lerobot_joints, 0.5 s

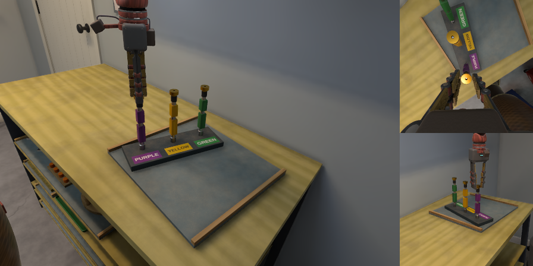R joints 12 8 34 95 0 43 32, 550 -111 221, 0 0 -100, -70 -71 0, 33. Torso joints 322. Base. Camera 107 -547 496, 74 40 -54, 51 -85 8
{"j1.pos": 12.2, "j2.pos": 7.8, "j3.pos": 34.2, "j4.pos": 94.6, "j5.pos": 0.2, "j6.pos": 42.9, "j7.pos": 32.3, "grip.pos": 25, "t1.pos": 321.7, "forward.pos": 0.0, "left.pos": 0.0, "turn_left.pos": 0.0}

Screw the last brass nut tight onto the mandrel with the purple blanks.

{"j1.pos": 12.2, "j2.pos": 8.0, "j3.pos": 34.0, "j4.pos": 94.5, "j5.pos": 0.4, "j6.pos": 43.2, "j7.pos": -34.1, "grip.pos": 25, "t1.pos": 321.7, "forward.pos": 0.1, "left.pos": 0.0, "turn_left.pos": 0.0}
